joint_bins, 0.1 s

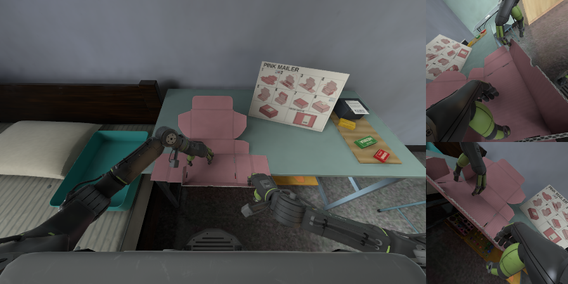R joints 9 54 -60 136 -6 -70 68, 313 -161 828, 9 2 -100, 98 16 9, 43, tips 15 17 125, 21 75 125, 4 75 125, -12 76 122, -27 88 109. L joints 33 27 -47 91 65 -68 -42, 445 60 817, 0 0 -100, -18 98 0, 70, tips 15 -4 125, 21 -89 126, 4 -89 126, -13 -90 122, -27 -91 109. Torso joints 471. Base. Head 0 53. Camera 97 -1 1432, 61 0 -80, 0 -100 0

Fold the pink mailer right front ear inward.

127 127 128 128 126 127 128 64 128 133 127 128 125 128 128 127 128 128 125 128 128 127 128 127 127 128 125 128 130 126 185 128 128 128 128 128 128 128 128 128 128 128 128 128 128 128 128 128 128 128 128 128
